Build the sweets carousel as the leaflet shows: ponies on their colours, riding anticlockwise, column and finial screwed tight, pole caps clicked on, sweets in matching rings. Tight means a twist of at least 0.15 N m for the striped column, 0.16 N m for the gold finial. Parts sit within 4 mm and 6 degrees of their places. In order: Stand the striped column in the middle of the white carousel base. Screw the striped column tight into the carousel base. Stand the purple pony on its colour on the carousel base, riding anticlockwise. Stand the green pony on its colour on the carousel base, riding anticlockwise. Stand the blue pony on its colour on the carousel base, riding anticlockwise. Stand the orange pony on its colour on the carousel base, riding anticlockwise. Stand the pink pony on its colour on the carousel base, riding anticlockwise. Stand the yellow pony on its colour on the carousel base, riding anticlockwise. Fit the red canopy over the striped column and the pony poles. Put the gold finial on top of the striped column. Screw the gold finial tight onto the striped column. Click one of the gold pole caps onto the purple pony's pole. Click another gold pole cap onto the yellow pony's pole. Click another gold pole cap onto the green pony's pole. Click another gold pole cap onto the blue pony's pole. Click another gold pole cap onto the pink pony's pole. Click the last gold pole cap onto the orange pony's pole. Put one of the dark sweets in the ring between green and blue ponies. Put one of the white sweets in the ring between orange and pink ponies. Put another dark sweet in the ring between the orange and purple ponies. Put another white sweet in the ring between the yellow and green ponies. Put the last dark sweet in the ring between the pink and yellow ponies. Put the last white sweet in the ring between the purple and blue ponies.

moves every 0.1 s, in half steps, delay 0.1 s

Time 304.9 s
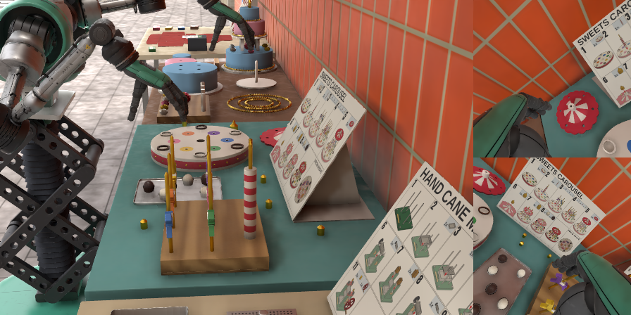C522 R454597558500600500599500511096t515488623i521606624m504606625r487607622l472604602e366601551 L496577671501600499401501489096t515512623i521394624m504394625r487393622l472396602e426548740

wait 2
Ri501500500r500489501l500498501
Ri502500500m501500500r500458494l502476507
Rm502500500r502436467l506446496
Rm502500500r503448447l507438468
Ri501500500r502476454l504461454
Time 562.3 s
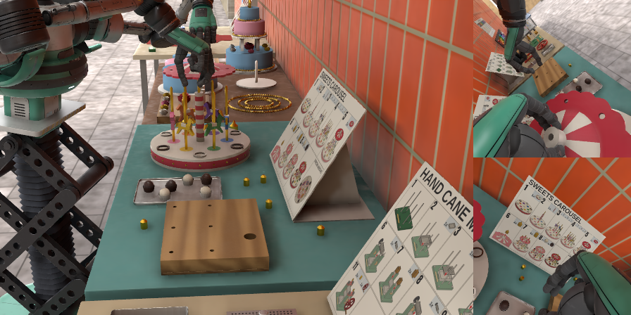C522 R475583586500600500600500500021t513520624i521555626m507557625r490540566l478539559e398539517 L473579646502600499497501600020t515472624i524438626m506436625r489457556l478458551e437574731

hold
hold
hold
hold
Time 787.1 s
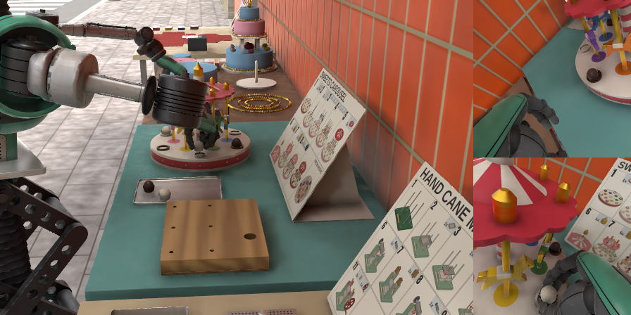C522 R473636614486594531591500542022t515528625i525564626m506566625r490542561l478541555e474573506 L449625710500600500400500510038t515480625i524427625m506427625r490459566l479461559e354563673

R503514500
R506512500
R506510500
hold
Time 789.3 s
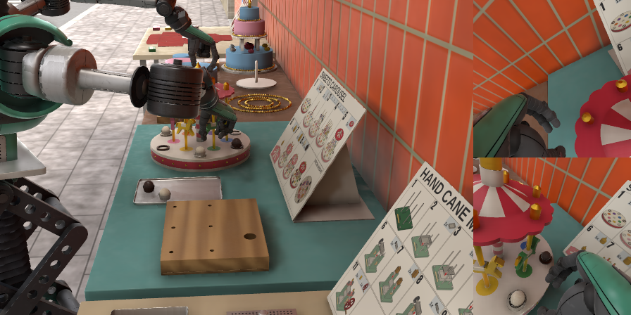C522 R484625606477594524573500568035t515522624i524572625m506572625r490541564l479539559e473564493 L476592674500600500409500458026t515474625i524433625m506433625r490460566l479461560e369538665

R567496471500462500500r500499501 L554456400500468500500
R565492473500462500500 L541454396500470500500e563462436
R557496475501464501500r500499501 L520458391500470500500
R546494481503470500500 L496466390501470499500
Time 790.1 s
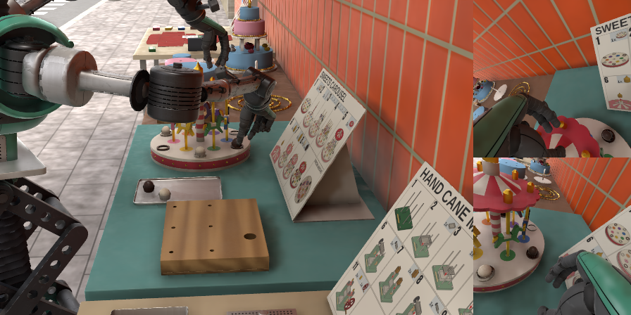C522 R505624596469594514540500592035t515522625i524572625m506572625r490540566l479539559e473566493 L486581635501600501432501426026t515474625i524433625m506433625r490460566l479461560e388526646

L496540490499490501500e514510492
Le507506496
L500502500500498500500
L499498501
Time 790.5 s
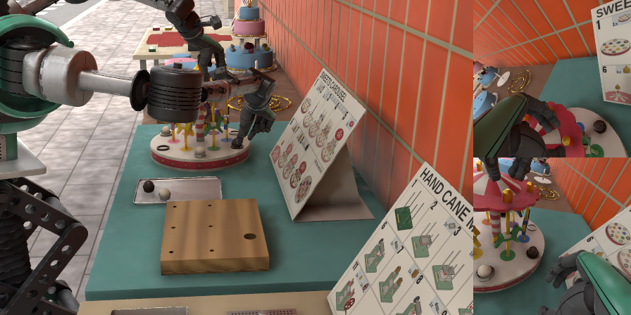C522 R505624597468594514540500592035t515522625i524572625m506572625r490540566l479539559e473566493 L483591630500600500441500419026t515474625i524433625m506433625r490460566l479461560e391527644

hold
L500502500t500496500i500503500m500503500
L501518496t500494500i500505500m500505500
L502536493t500494500i500505500m500505500
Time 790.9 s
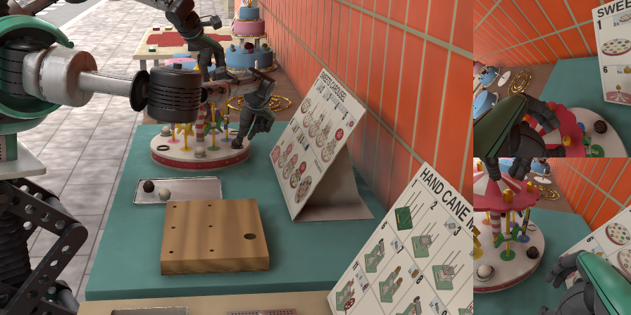C522 R505624597469594514540500592035t515522625i524572625m506572625r490540566l479539559e473566493 L483591630500600500442500419025t515473625i524434625m506433625r490460566l479461560e391527643

L499544493t500494500i500506500m500505500
L499538496t500494500i500506500m500505500
L499520499t500495500i500506500m500505500
L500508500t500499500i499501500m500505500
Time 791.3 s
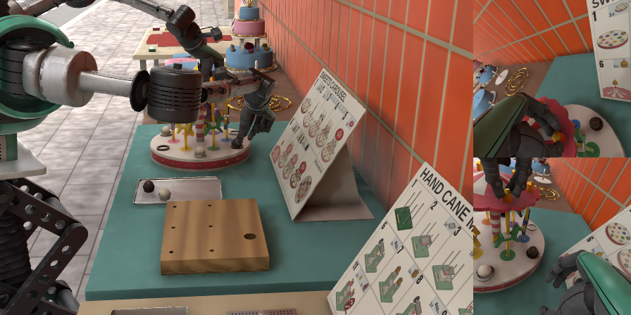C522 R505624597469594514540500592035t515522625i524572625m506572625r490540566l479539559e473566493 L484598629500600500442500419011t515466625i524440626m506440625r490460566l479461560e392530643

Lt500495498i499502499m500501499r500499499l500500499
Lr500499498l500500497
Lr500500497
L500500500t501496499r500500497
Ll501499498
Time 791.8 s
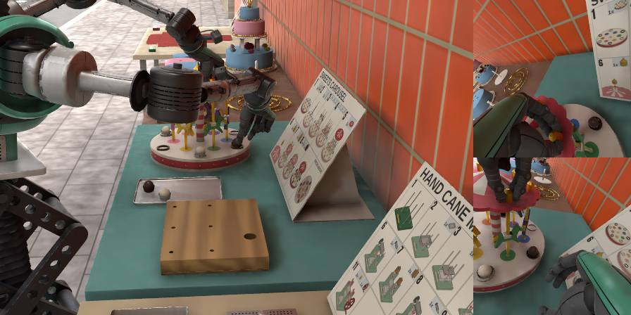C522 R505624597469594514540500592035t515522625i524572625m506572625r490540566l479539559e473566493 L484599629500600500442500419009t515465624i524442626m507441625r491460564l478461557e393531643

L500500500500492500500
L500500500500476500500
L500500500500472500500
hold
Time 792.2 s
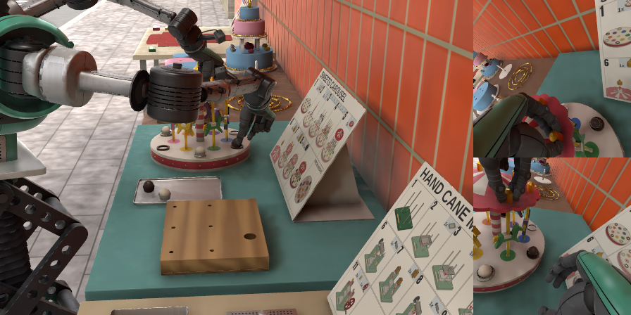C522 R504624597469594514540500592035t515522625i524572625m506572625r490540566l479539559e473566493 L484599629500600500450500413009t515465625i524442625m507441625r491460562l479460556e394531642

hold
R499498501
hold
Lt500497499
L500498500t500499500i500501500
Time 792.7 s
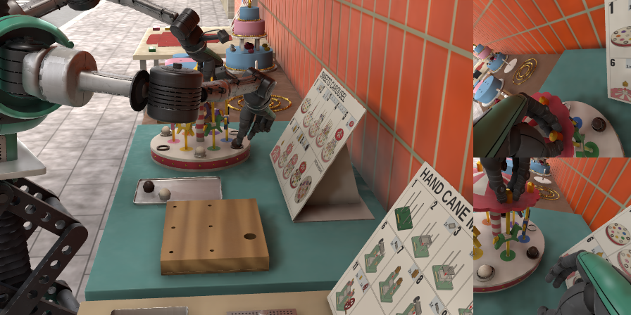C522 R504624597469594514540500592035t515522625i524572625m506572625r490540566l479539559e473566493 L484599629500600500453500412009t515465625i524442625m507441625r491460562l479460556e395532641

Lt500501500i500499500m500499500
L500498500t500501500i500498500m500498500
L500498500500498500500t500502500i500498500m500497500
Lt500503500i500497500m500497500
Lt500506500i500494500m500494500r500500501l500500501
Lt500506500i500493500r500500502l500500502
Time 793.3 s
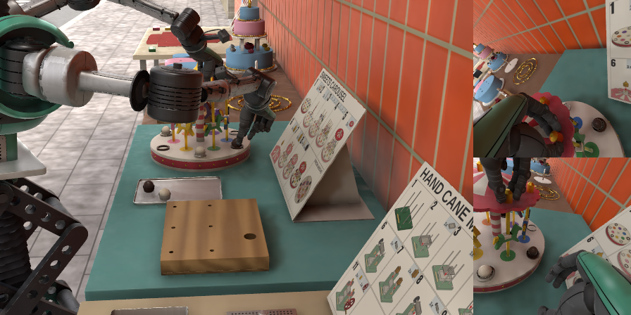C522 R504624597469594514540500592035t515522625i524572625m506572625r490540566l479539559e473566493 L484599629500600500454500411014t515468625i524439626m507438625r491460562l479460556e395532641

Li500495500
Lr500500502l500500502
Lr499500502
Ll500501501
Ll500501501
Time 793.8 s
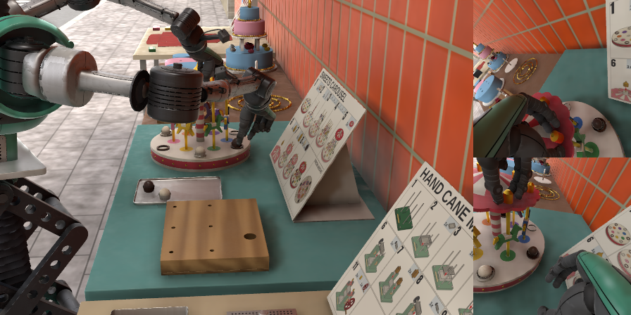C522 R504624597469594514540500592035t515522625i524572625m506572625r490540566l479539559e473566493 L484599629500600500454500411025t514473625i524433626m507433625r491460564l479460558e395532641

L500498500r500500501
L500494500
L499478499e494482494
L500460503e496478493
L510444519500496500500
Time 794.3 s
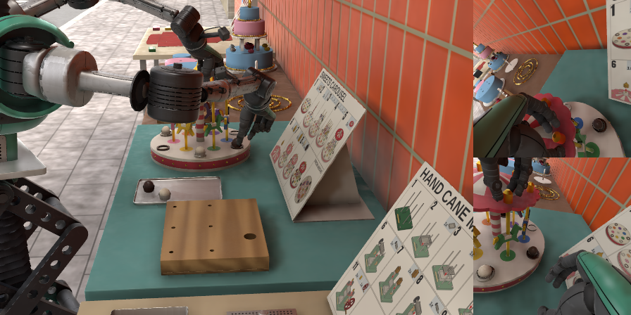C522 R505624597469594514540500592035t515522625i524572625m506572625r490540566l479539559e473566493 L484598629500600500454500411026t514473625i524433626m507433625r490460566l479461559e395530640

L519444540500492500500
L532472564500490500500
L539506577500490500500
L534520567500490500500
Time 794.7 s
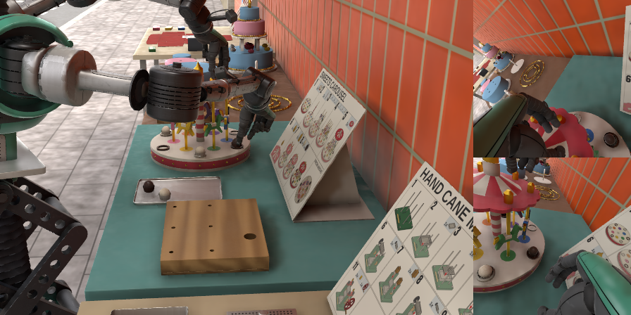C522 R504624597469594514540500592035t515522625i524572625m506572625r490540566l479539559e473566493 L488588638500600500459500409026t514473625i524433626m507433625r490460566l479461559e395529639

L523516547
L511506523
hold
hold
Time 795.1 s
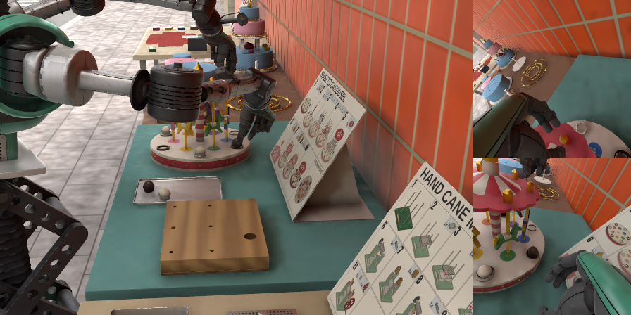C522 R505624597469594514540500592035t515522625i524572625m506572625r490540566l479539559e473566493 L492591646500600500462500407026t514473625i524433626m507433625r490460566l479461559e398535638

L500500500501498499500
L500500500
hold
hold
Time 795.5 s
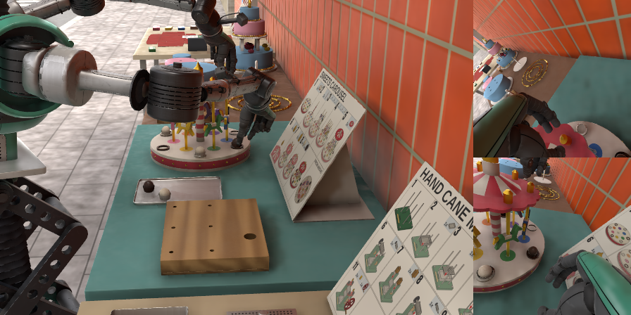C522 R505624597469594514540500592035t515522625i524572625m506572625r490540566l479539559e473566493 L492591646500600500463501407026t514473625i524433626m507433625r490460566l479461559e398535638

L500518500t501494500i500506500m500505500
L501536501e504510499
L501546501t500494500i500506500
L501536501t500495500i500506500m500505500
L499524499t500495500i500506500m500505500
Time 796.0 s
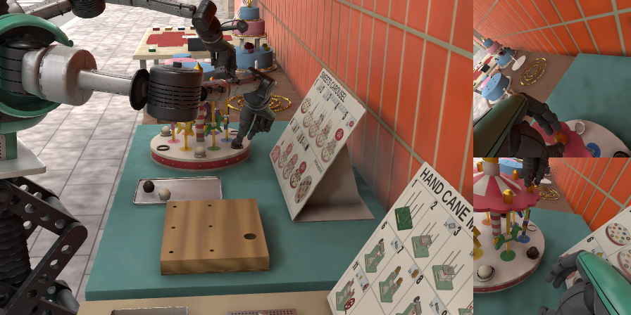C522 R504624597469594514540500592035t515522625i524572625m506572625r490540566l479539559e473566493 L493597646500600500463501407015t515468625i524438626m507438625r490460566l479461559e399536638

Lt500495500i500506500m500505500
Lt500498499i499502499m500501500
Lt500495498i499502499m500501499r500500498l500500499
Lr500500497l500499498
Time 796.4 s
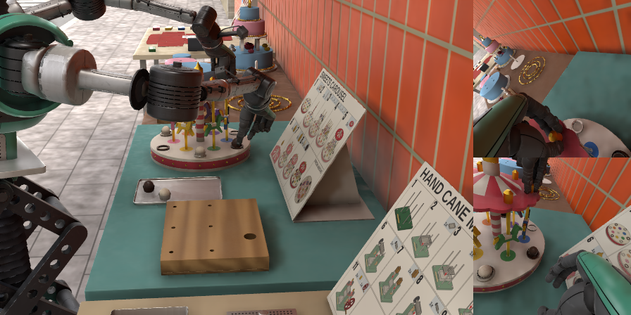C522 R504624597469594514540500592035t515522625i524572625m506572625r490540566l479539559e473566493 L493600646501600500463501407009t515466625i525443626m507441626r490460566l479461559e399538638

Ll501500497
Lt501496499r500499497l501499498
L500498500500492500500
L500498500500478500500
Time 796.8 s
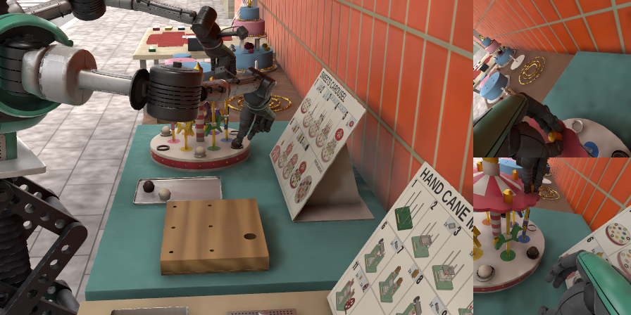C522 R504624597469594514540500592035t515522625i524572625m506572625r490540566l479539559e473566493 L493600646500600500463501407009t515465624i524442626m507440625r490460563l479461557e399538638

L500498500500476500500
L500500500500484500500
hold
hold
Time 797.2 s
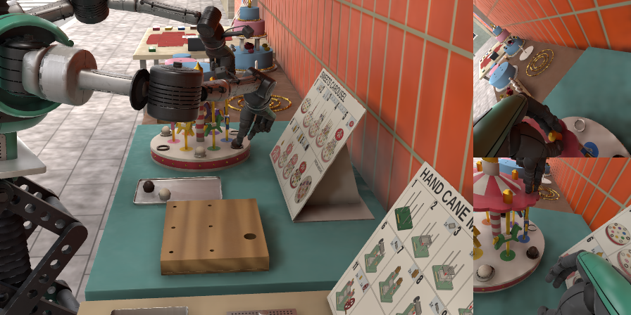C522 R505624597469594514540500592035t515522625i524572625m506572625r490540566l479539559e473566493 L493600646500600500476500403009t515465624i524442626m507440625r490459562l479460556e402540635

L499498499500506500500
L499500499500510500500
L500500500500508500500
hold
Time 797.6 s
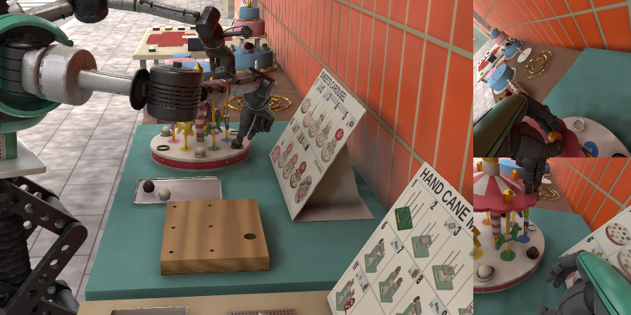C522 R504624597469594514540500592035t515522625i524572625m506572625r490540566l479539559e473566493 L493600646500600500472500404009t515465624i524442626m507440625r490459562l479460556e401539636

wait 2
L500498500t500498500i500501500m500501500
Lt500501500i500501500m500501500
Li500499500m500499500
Lt500502500i500498500m500498500
Lt500502500i500497500m500497500
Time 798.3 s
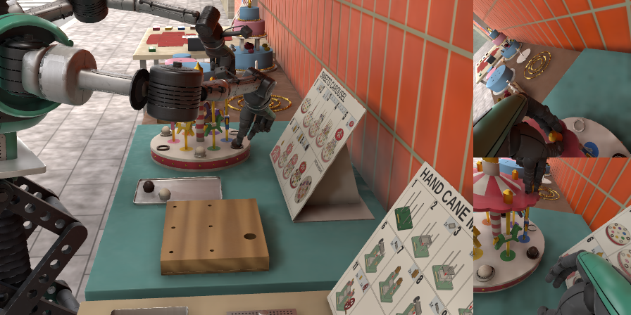C522 R504624597469594514540500592035t515522625i524572625m506572625r490540566l479539559e473566493 L493600646500600500471500404010t515466625i524442626m507440625r490459562l479460556e401539636

Lt500503500i500497500m500496500
Lt500505500i500493500m500494500r500500502l500500501
Lm500496500l500500502
hold
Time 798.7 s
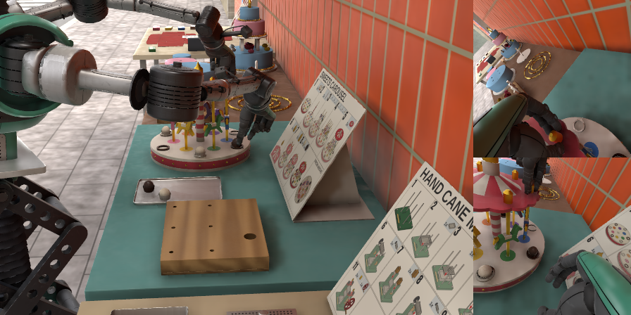C522 R504624597469594514540500592035t515522625i524572625m506572625r490540566l479539559e473566493 L493600646500600500471500404016t515469625i524439626m507437625r490459562l479460556e401539636

Lr500500502
Li500500499l500501501
hold
Lr500501501
L499496499l500500501
L499484499
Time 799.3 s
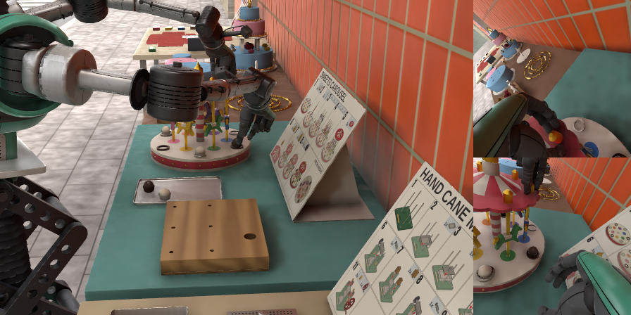C522 R504624597469594514540500592035t515522625i524572625m506572625r490540566l479539559e473566493 L493600646500600500471500404024t515472625i524434625m507434625r490459565l478461559e401539636

L500466500
L493448510500508500500
L480434525500522500500e463454533
L464442549500532500500
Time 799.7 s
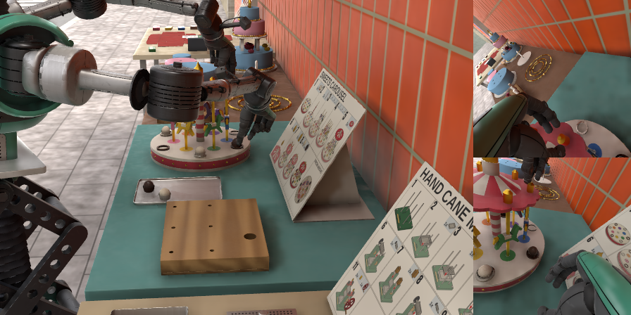C522 R505624597468594514540500592035t515522625i524572625m506572625r490540566l479539559e473566493 L493594647500600500469500405024t515472625i524433625m507434625r490460566l478461560e400537637

L448468573499538501500
L438490588499540501500
L435500594499540501500e404496582
L435502591499540499500e403502572
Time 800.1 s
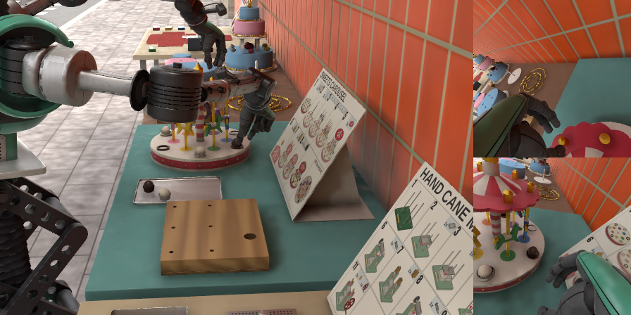C522 R504624597469594514540500592035t515522625i524572625m506572625r490540566l479539559e473566493 L482586662500600501444500417024t515472625i524433625m507434625r490460566l478461560e385530651

L437500590499540499500
L437500590500540500500
L437500590500540500500
L437502590499540501500e425530537
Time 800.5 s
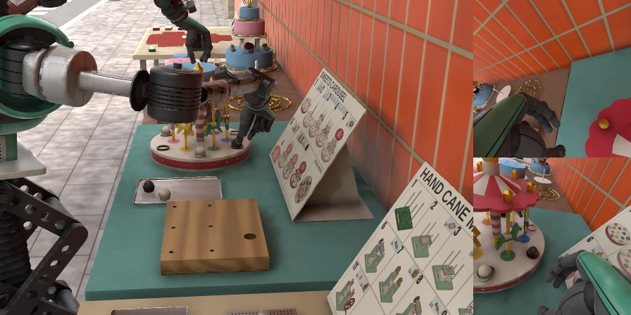C522 R504624597469594514540500592035t515522625i524572625m506572625r490540566l479539559e473566493 L469586680500600501423501436024t515472625i524433625m507434625r490460566l478461560e366532664

L439500590499540501500e432528527
L447498577500534500500e449522519
L460500556500524500500
L478500532500514500500
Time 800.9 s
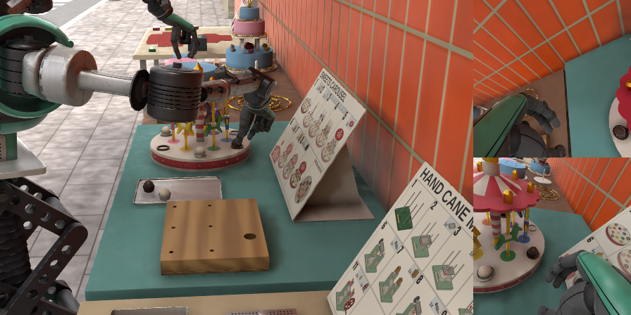C522 R504624597469594514540500592035t515522625i524572625m506572625r490540566l479539559e473566493 L458587697500600500410500457024t515472625i524433625m507434625r490460566l478461560e353538670

L491500514500506500500
hold
hold
hold
B500501498
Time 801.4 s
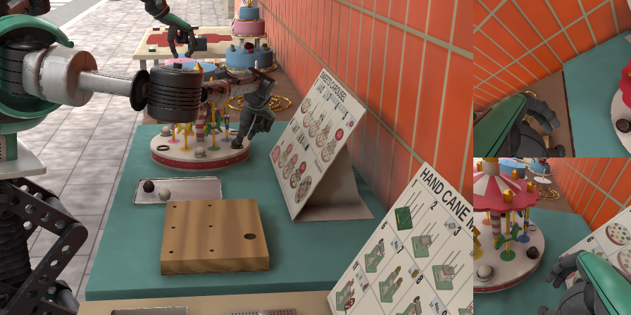C522 R504624597469594514540500592035t515522625i524572625m506572625r490540566l479539559e473566493 L456587700500600500408500461024t515472625i524433625m507434625r490460566l478461560e351540671

B500506493
B499512486
B498519477
B498525469
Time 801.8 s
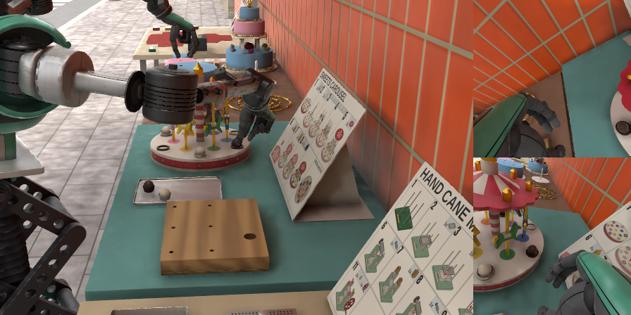C522 R504624595469594515542500591035t515522625i524572625m506572625r490540566l479539559e471566493 L458587699500600500407500463024t515472625i524433625m507434625r490460566l478461560e352540673

B498532462
L497500503 B498538455
B498543448
B498548441
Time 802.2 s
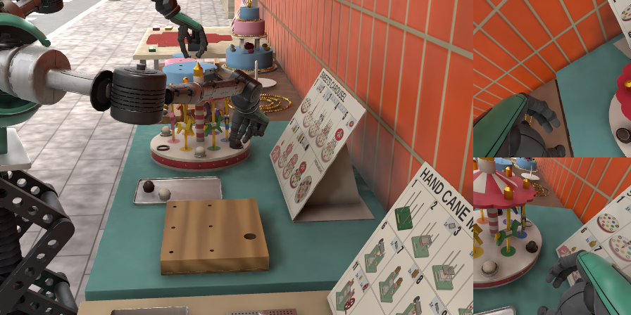C522 R500624590471594518552500585035t515522625i524572625m506572625r490540566l479539559e457566492 L466587698500600500404500474024t515472625i524433625m507434625r490460566l478461560e356540683

B498553436
B498558431
B499561427
B499563424
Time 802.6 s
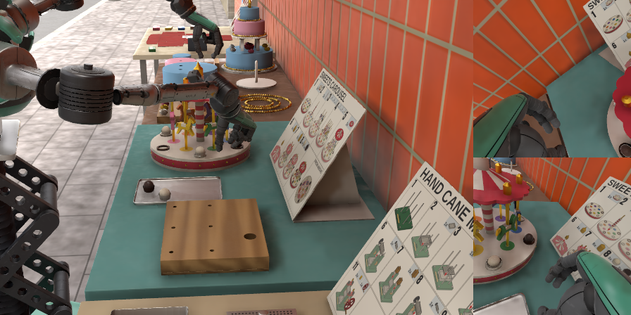C522 R492624582475594523567500574035t515522625i524572625m506572625r490540566l479539559e434566493 L478586695500600500400500491024t515472625i524433625m507434625r490460566l478461560e368540699

B499565421
B498566420
B498567419
B499567419
